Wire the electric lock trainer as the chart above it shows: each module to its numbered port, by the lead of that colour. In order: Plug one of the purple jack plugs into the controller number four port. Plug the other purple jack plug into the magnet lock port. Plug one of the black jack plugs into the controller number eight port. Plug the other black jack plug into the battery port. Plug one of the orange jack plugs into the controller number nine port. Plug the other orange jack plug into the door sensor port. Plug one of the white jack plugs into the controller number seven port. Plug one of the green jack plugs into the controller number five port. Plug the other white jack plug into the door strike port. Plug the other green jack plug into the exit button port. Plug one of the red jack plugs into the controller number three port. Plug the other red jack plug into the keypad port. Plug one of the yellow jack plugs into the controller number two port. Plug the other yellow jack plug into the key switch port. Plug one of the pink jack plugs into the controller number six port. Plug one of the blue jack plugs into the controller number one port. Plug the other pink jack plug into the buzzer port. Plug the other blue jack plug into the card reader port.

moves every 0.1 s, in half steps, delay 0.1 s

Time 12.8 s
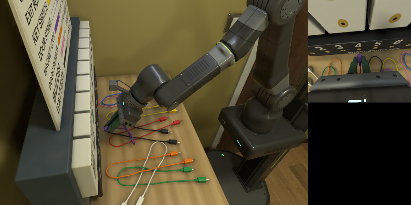C542 R471641369441580486477500597013e577539395

R492498499
R490498497
R489500498
R489500498
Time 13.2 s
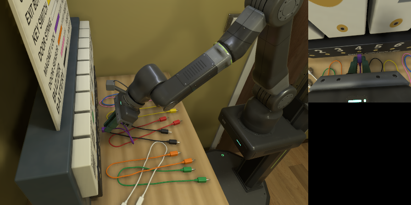C542 R468641369441580486477500597013e575541395

R489500498
R486500498
R483500497
R483500497
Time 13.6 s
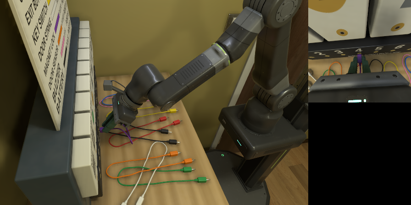C542 R467641368442580486477500597013e574541394

hold
hold
R494500499
hold
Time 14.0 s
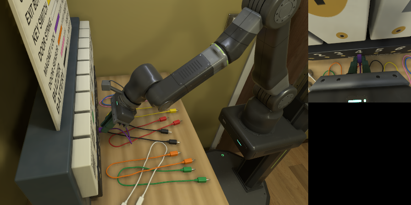C542 R467641368442580486477500597013e574542394

R497500500
hold
hold
R500500500500500500500
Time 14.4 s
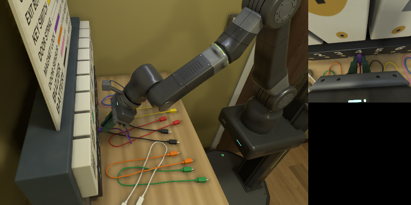C542 R467641368441580486477500597013e574541394

hold
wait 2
R501498502
hold
hold
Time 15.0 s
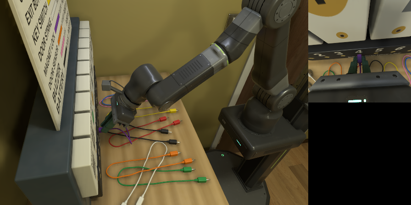C542 R467641368442580486477500597013e574541394

hold
R503498500500500500515
hold
hold
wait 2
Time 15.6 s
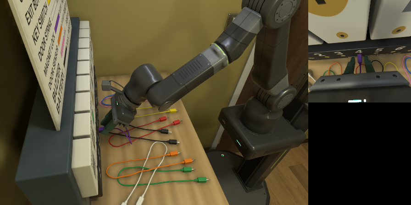C542 R467641368442580486477500597028e574541394

hold
R502494503
R506486505498502501500
R521474519500510503500
R535468539500522500500
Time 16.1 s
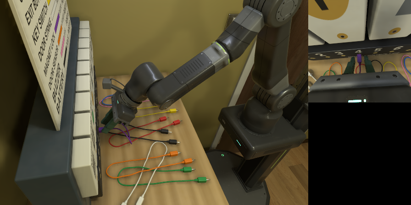C542 R467639369441580487478500598028e575541395

R540472560500536500500
R537486579500550500500
R534498591500560500500
R533502594500566500500
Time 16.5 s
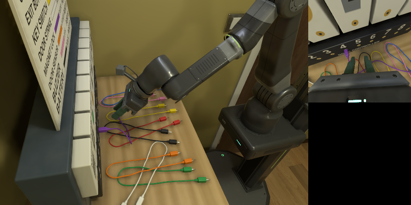C542 R476635386440580508514500599028e583535400

R529502585500560500500
R523502570502550499500
R516500545499534498500
R510500525500518500500
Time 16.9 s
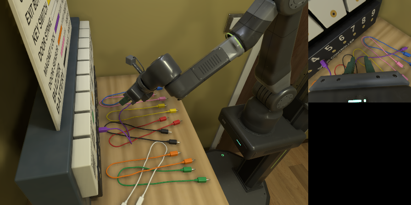C542 R481635400447580528547500588028e584535401

R507500513500508500500
hold
hold
R502498499
hold
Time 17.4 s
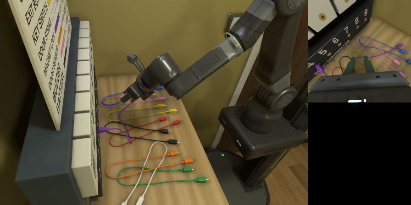C542 R482635402449580531552500586028e583535402

hold
R509498506502502499500
R516498516502504499500
R530502538502508499500
R543510563503516498500
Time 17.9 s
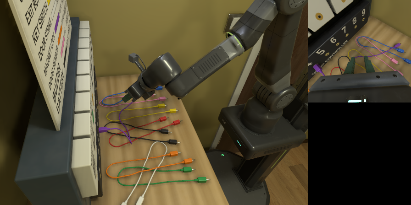C542 R485636405451580533554499584028e585534403

R548518587508530494500
R543522600510546490500
R528524601512558486500
R515524593513568481500
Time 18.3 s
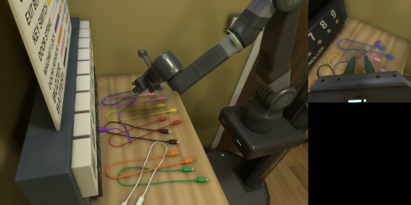C542 R493640425469580551577490563028e581535405

R500522582512572479500
R490520571509574479500
R483520562505572476500
R480520554504568478500
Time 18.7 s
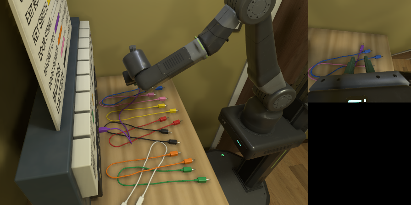C542 R491645441513578561595473515028e560549407

R487522544503550483500
R497522534500532490500
R506516523499516496500
R507512513
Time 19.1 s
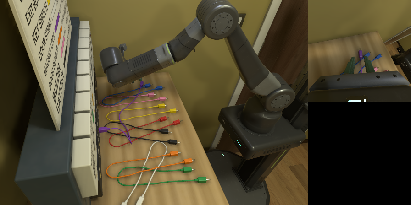C542 R490649449536576554593464488028e548559411

R505506504500502500500
hold
hold
hold
hold
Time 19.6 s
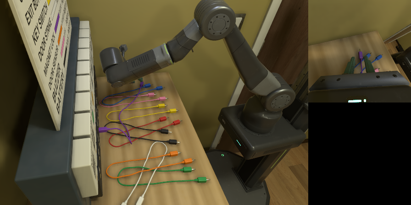C542 R490650449537576554593464488028e547560412

hold
R502498499
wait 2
R505504504
R509510509
R514516512498500501500
R517520517497500500500
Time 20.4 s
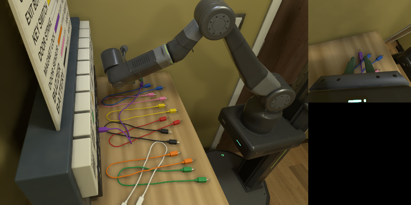C542 R491653451537576553593464488028e548560412

R517520517497500500500
R512518513
R509510509498500501500
R506506505
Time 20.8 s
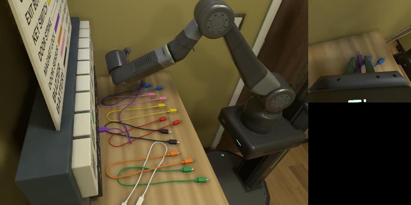C542 R494657454537577552592464488028e547560414

hold
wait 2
R502498499500500500472
hold
hold
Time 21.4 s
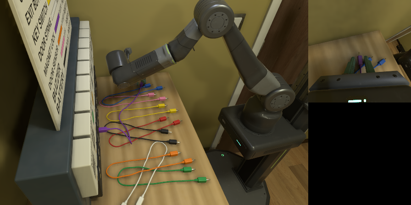C542 R494657454537577552592464488024e547560414

hold
hold
hold
hold
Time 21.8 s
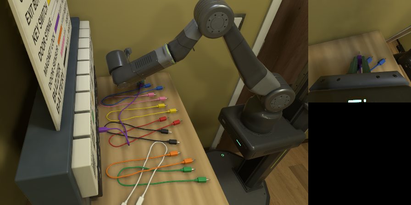C542 R494657454537577552592464489013e547560414

hold
hold
hold
R503492500
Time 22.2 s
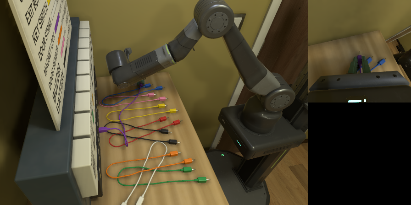C542 R494657454537577552592464488013e547560414

R503484498498498501500
R499468491500492503500
R494454482501482504500
R486444463500462507500
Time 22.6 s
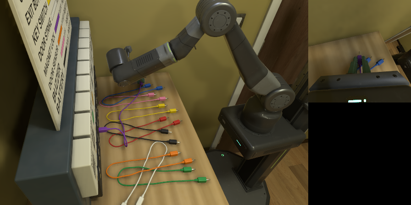C542 R493652453533578553593465493013e551556413

R477442445500444510500
R472444434498432514500
R472450431496428515500
R471452432493426515500
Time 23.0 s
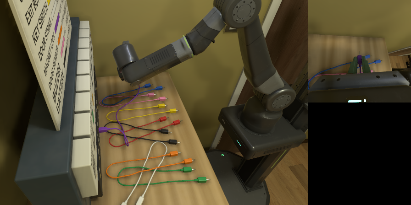C542 R488641441502580560590472533013e566544407

R471452432492426513500
R471454432491426511500
R471454432490426510500
R469452433486426508500
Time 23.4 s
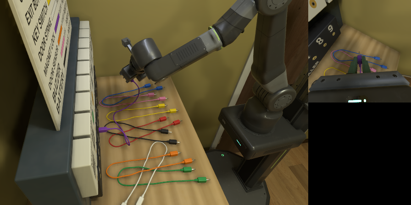C542 R481631427465581546561482577013e581535408

R469452433485426506500
R472454437486432505500
R471456439488438504500
R469460443488444501500
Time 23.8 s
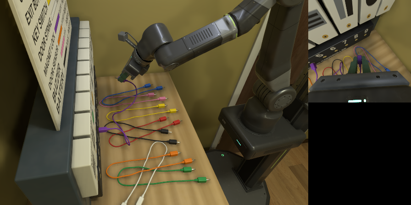C542 R475622414446582518520492598013e588532410

R467462445490448500500
R464470454493460500500
R465480466494474499500
R473490480497486500500
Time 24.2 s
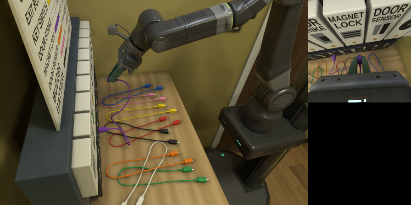C542 R468615402444582492483498599013e587532410

R484496492
R494498499
hold
hold
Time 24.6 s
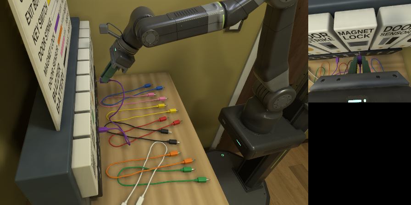C542 R463614400445582487477500597013e583534410

hold
R503498500
hold
hold
R504498502
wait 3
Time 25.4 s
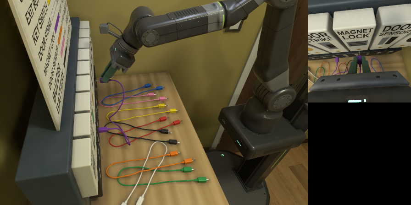C542 R464614400445582487477500597013e583534410

R499498498
R496498498
R493498497
R490496497
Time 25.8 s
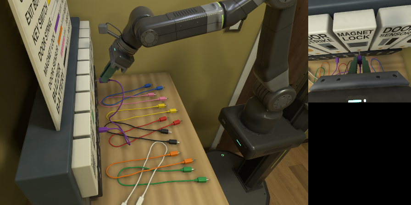C542 R462614400445582487477500597013e582534410

R490496497
R493498497
R492498499
R489498498
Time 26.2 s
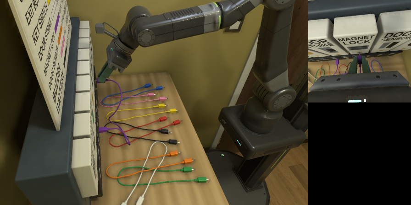C542 R461613399445583487477500597013e580535409

R488500497
R489500498
R486500498
R483500497
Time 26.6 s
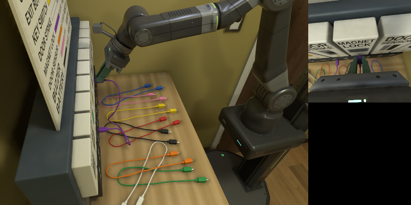C542 R459613399446583487477500597013e579536409

R485500496
R489500498
R492500499
R494500499498500504500
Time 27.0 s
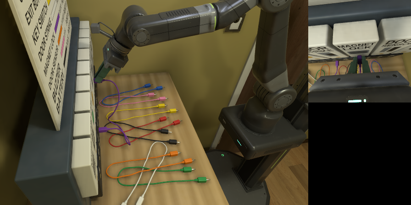C542 R458613399446583487477500597013e578536409

R497500500
hold
hold
R500500500500500500500
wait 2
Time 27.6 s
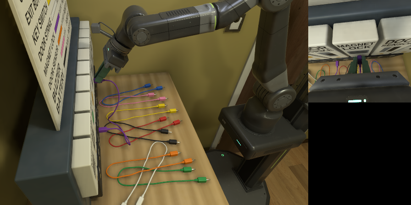C542 R458613399446583487477500597013e578536409

hold
R503498500
hold
hold
hold
R503498500500500500515
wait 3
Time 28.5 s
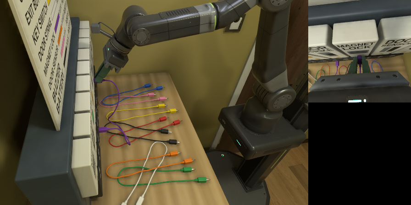C542 R458613399446583487477500597013e579536409

hold
hold
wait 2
R502494499
R506486501500498503500
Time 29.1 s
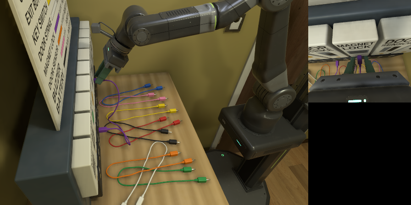C542 R459613399446583487477500597028e579536409

R521466502500488503500
R541448502500476503500
R555434497500458500500
R561430493500440500500
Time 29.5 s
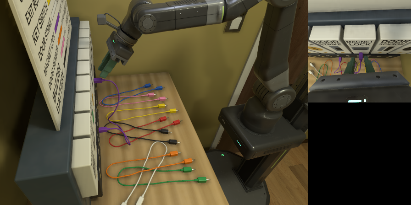C542 R464605399446582480465500594028e584533411

R560436491498428501500
R559448490498424501500
R558462488500420500500
R559476487499420498500
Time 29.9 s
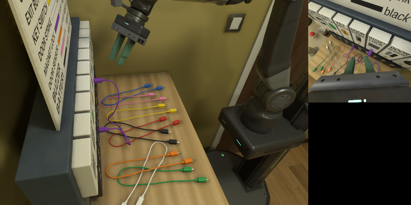C542 R478592397467582453418499557028e590530417

R559490487497420500500
R558502488497418500500
R558512488499418498500
R558522488499420498500
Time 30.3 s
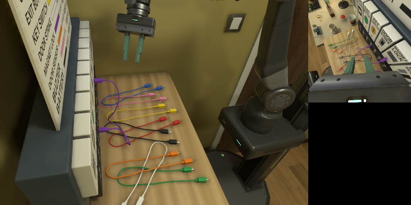C542 R489591394495581442400499509028e586532418

R558532488499420498500
R558540488499420498500
R558550485499422498500
R559560487499424498500
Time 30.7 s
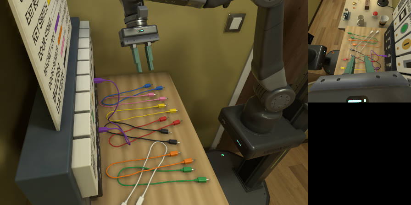C542 R502600391532581450416499446028e576537415

R559572487499426498500
R556582489499428498500
R553594489500434497500
R548602488502438499500
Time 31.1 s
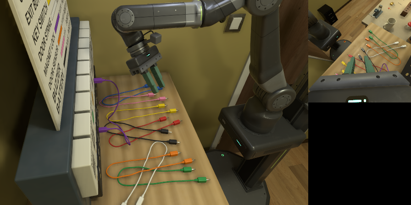C542 R514618389554580473455500411028e571541408

R535610487500444500500
R517612486500452500500
R489600488500470500500
R470578489
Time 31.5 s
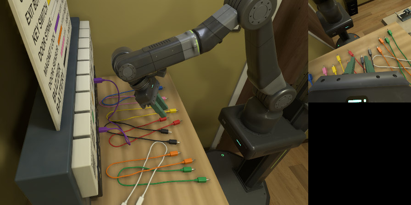C542 R517641386561579493488500401028e562549399

R474550494
R489528498
R500512500
hold
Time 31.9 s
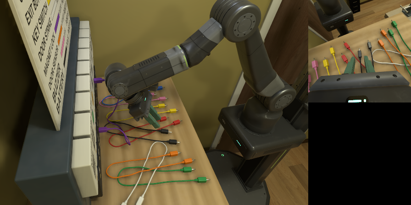C542 R513649385561579493488500401028e557553397

hold
hold
R507504500500498500500
R513512498501498502500
R522522496500498503500
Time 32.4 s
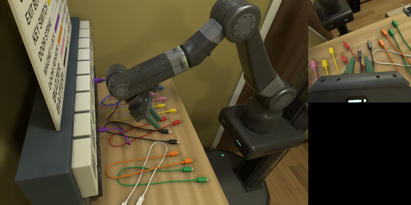C542 R514650385561579493489500401028e557553397

R528530497501498504500
R528530497501498504500
R523524498
R516514498
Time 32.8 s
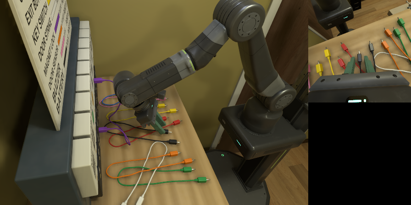C542 R520657384558581495490500400028e559552396

R509506499
R504502499
hold
hold
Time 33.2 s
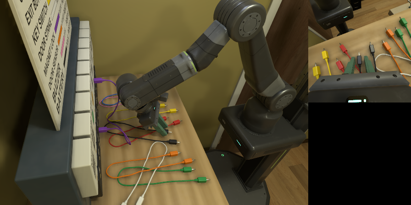C542 R521658384558581494490500400028e559552396

R501498502
R501498502498500501472
hold
hold
hold
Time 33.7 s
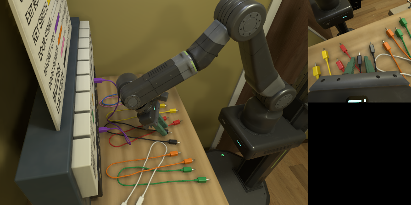C542 R520658384558581494490499400013e559552396

hold
hold
hold
hold
R503492500
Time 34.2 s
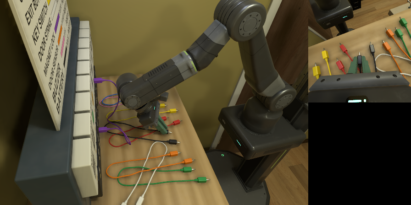C542 R520658384558581494490499400013e559552396

R503480500
R500458500
R497434500
R497404500
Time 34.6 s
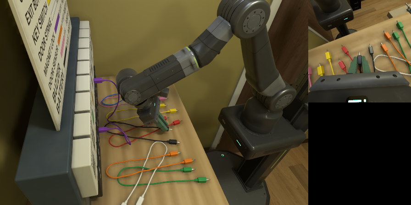C542 R520651384558581494490499400013e561550397

R494382502
R492376513502510499500
R489390530502524499500
R488436558499544498500
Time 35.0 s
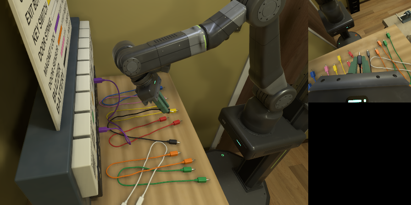C542 R518627385557581492485500401013e569543400

R486484577499562498500
R478510575499572498500
R472516564500576500500
R467516553502578499500
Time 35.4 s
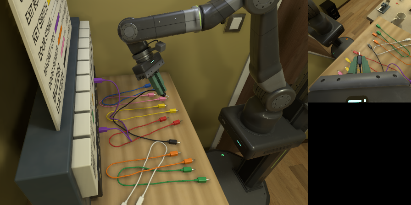C542 R513624401546581462437500423013e572539415

R465514547501578502500
R464512543501578502500
R462510540500580500500
R460510536500580500500
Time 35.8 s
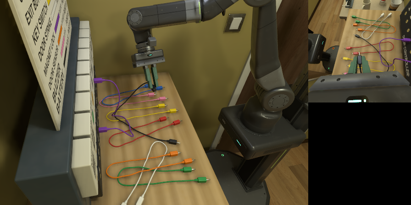C542 R505627411517581443404500472013e576537424

R460510534501578502500
R459510532501578502500
R458508530501580502500
R455508527500580500500
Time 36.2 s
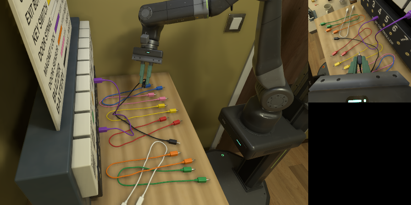C542 R496630418487581442403500523013e581535427

R453508524500578500500
R450508523501578502500
R449508522501578502500
R446508517503576500500
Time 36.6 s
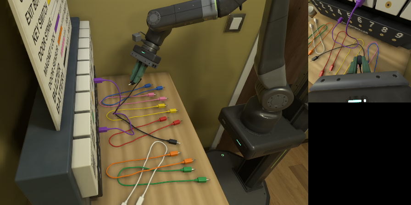C542 R486632423457581459432501573013e585532425

R441510513503570500500
R428510503501554502500
R415514492501538502500
R422524487501520502500
